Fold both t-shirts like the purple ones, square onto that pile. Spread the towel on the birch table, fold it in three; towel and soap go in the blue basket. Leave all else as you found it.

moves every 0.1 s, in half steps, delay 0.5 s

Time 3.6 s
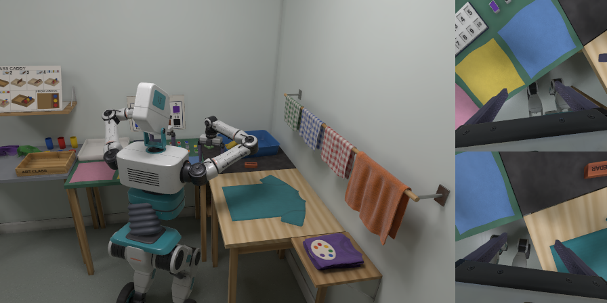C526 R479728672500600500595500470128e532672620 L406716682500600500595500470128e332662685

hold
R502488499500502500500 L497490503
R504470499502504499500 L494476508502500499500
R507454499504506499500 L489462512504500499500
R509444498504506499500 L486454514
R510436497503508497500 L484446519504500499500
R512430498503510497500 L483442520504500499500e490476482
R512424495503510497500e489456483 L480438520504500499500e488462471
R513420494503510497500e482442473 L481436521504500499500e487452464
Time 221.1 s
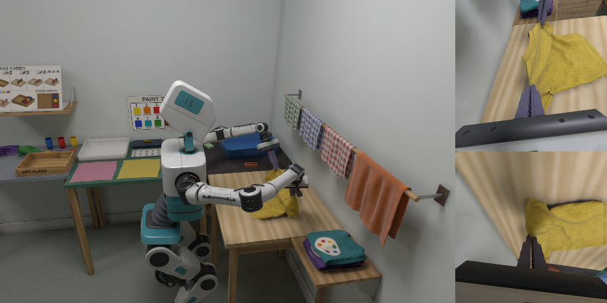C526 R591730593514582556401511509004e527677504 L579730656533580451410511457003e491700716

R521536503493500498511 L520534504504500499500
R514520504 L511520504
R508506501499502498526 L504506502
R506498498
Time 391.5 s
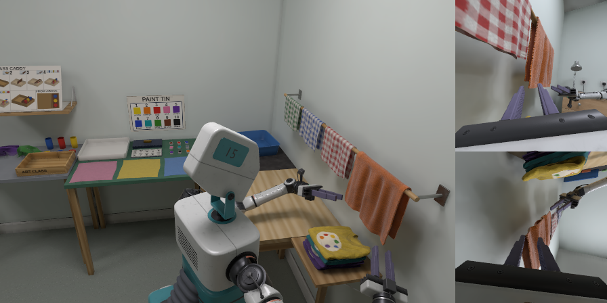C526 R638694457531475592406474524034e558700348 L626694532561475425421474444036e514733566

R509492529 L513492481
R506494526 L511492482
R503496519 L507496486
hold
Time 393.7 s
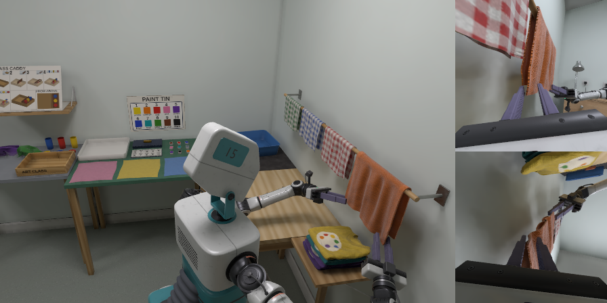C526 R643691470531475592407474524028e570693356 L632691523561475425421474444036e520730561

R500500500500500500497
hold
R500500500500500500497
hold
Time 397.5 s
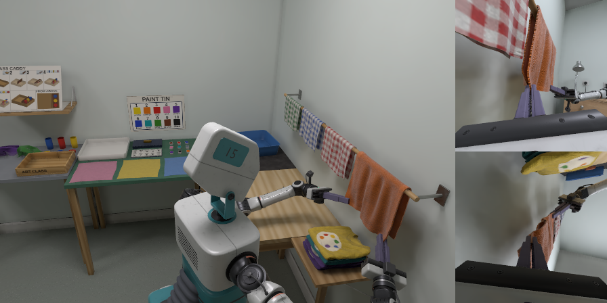C526 R643691470531475592407474525005e570693356 L633690522561475425421474444004e521729561

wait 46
R487498498501498504500 L487500498497502505500
R476498497502498509500 L475500495495502510500
R471498496502498512500 L469498495495502510500
R469498495502496512495 L468498496493504511500
R468496493502496512500 L466498494492506512500
R466494494502496514500 L465496493492506512500
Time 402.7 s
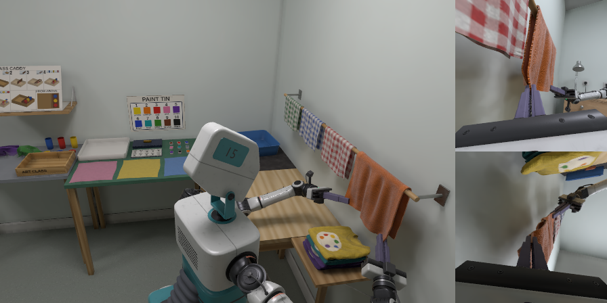C526 R643691470531475592407474524005e570693356 L632690522561475425421474445004e521729561

R465492496502496514500 L465494493492504512500e470506526
R464494494503496516500 L462494493493504514500
R464492494503494516500 L461492494492506515500
R464490494503494516500 L461490494492506515500
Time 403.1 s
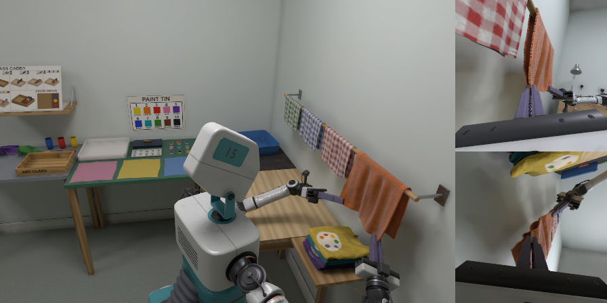C526 R636691469531476592409466522005e566695352 L626690521562477425423464448004e515733564

R464490494503494516500e471500485 L462490493490506516500
R461486494504494517500e469498485 L462488493490506516500
R461486494503494519500e470494486 L461484491490506516500
R462482493500494518500e468494488 L459480492490506516500
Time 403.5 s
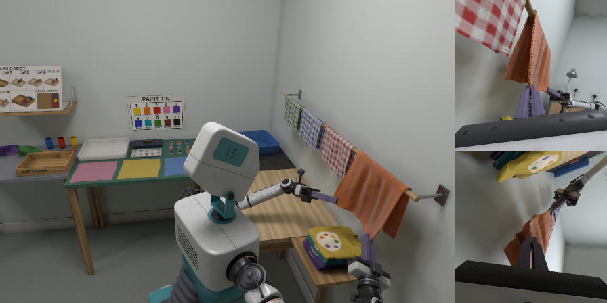C526 R628689468531478592413455519003e559699349 L617689520562479424425454452004e509735570

R461480494501494520500e468490488 L459476492491508518500
R459472492501494520500e466486487 L459470492493508519500
R459468492501492520500e467478489 L458464491493508519500e489482518
R459462492503492521500 L457458492491508518500e481464530
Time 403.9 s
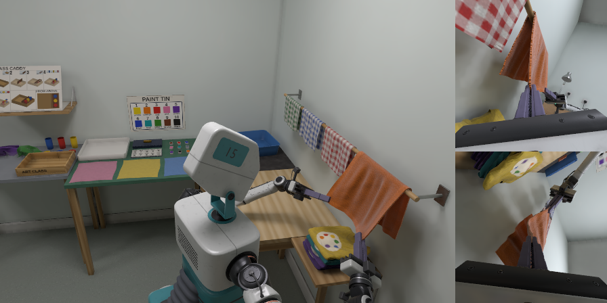C526 R620686466530479593419444514003e552699346 L609686518561481423430441459004e502735575

R461460494503492521500 L459452492490508519500e479450537
R462458493501494520500 L461452494491506521500e485454529
R476474497500496513500 L476470494495504512500e493476514
hold
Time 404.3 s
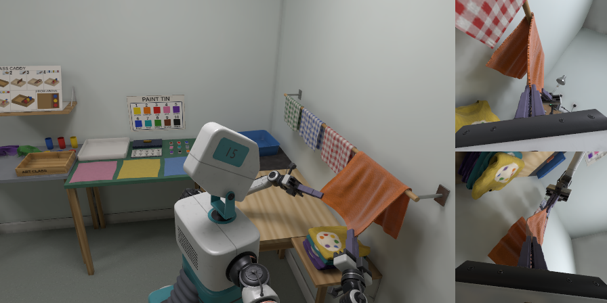C526 R611681465529484594427432510003e545697343 L600680517560485421438429466004e497730582

hold
hold
hold
hold
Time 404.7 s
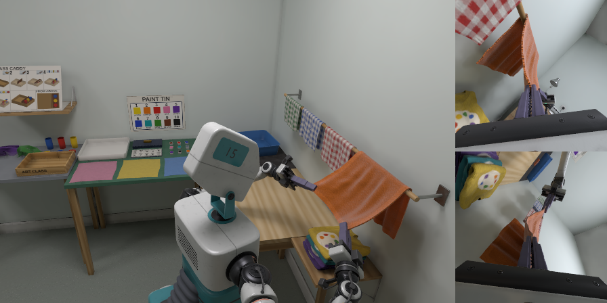C526 R603673463527487596438422507003e538690341 L591670515558488419447419474004e493722588

hold
hold
hold
hold
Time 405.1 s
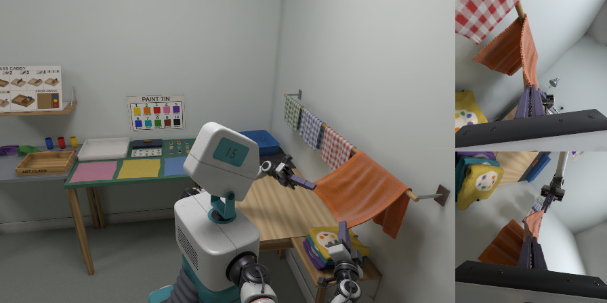C526 R602673463526487596438422506003e537690341 L591670515558488419447419474004e493721588

hold
R483478496502498512500 L482476497495504510500
R468454493501494520500 L465450493491506518500
R459446492501492523500 L459438492490508522500
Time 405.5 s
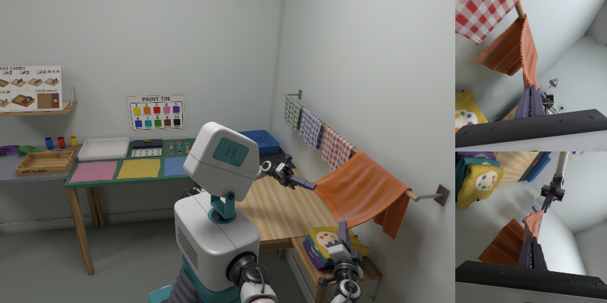C526 R602673463526487596438422506003e537690341 L591670515558488419447419475004e493721588

R465446493501492523500 L462442493491508523500
R466446494501492523500 L465442493491508523500
R466444494501492523500 L465440493493508522500
R469442495501490523500 L466436494493508522500e498444510
R472440495501488523500 L468434493493510522500e502442506
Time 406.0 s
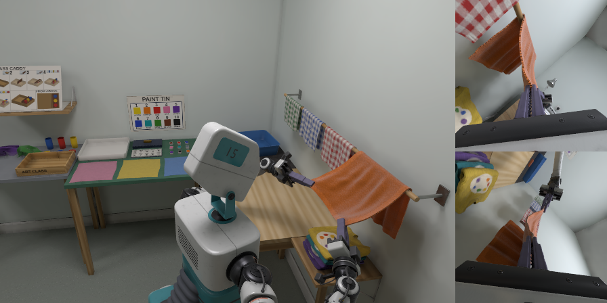C526 R599668463525488596444417505003e534686341 L587665514557489418452415478004e492717590

R472438495501488523500 L469432495493510522500e507444502
R472436495498488523500 L471428496493508522500
R473432496498488523500 L469424495491508523500
R475430498499488524500 L469424495491510523500
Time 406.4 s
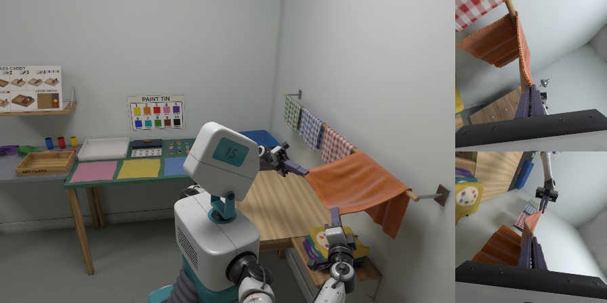C526 R591656461521492597459409502003e526676342 L580652513553493416467407486004e492705593

R475430498501488523500 L472424495491510521500
R475428498501488523500 L473424496491508521500
R475428498499488524500e506464519 L471424496493508522500
R476428497498488523500e513468518 L471422496491508521500e519446476
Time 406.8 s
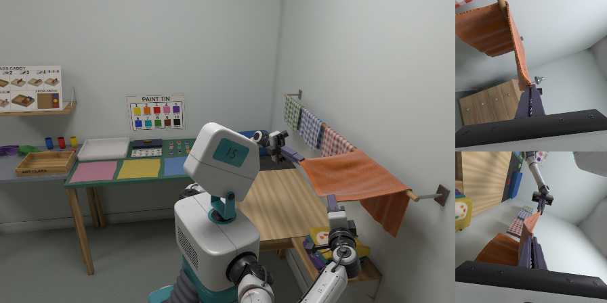C526 R585642460514497599475403500003e522666345 L573637512548498413483402493004e493692594

R479426497500488521500e523474515 L471416496491506518500
R479424497500488521500e527474516 L471410496490506516500
R476420497501488520500e531474518 L468402496492506515500e520438459
R477414498501488517500e528470526 L469402498492506515500e521434451
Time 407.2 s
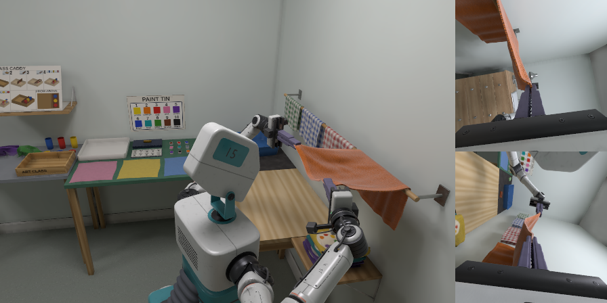C526 R579627460505499600493400500003e521657350 L566620511542500409500400500004e496680591

R477408498501488517500e534466531 L471404496492506515500
R476404499501488517500e541466533 L470406499490504513500
R479406500501488517500e541466539 L473416499490504513500e502434441
R480412501501488517500e542468543 L479430500490504513500
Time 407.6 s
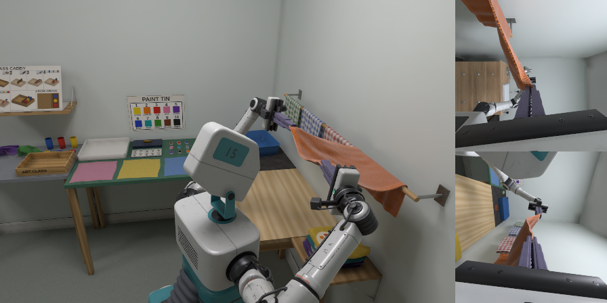C526 R574610459496501600510400502003e526649354 L560601510537500407515401506004e499666585

R483420501501488517500e538470544 L486448502492506515500
R483430501501488517500e533472542 L487464503492504515500
R485446505501488517500e531480537 L494484505493496516500
R491462505502490514500e527490529 L501500510496488517500
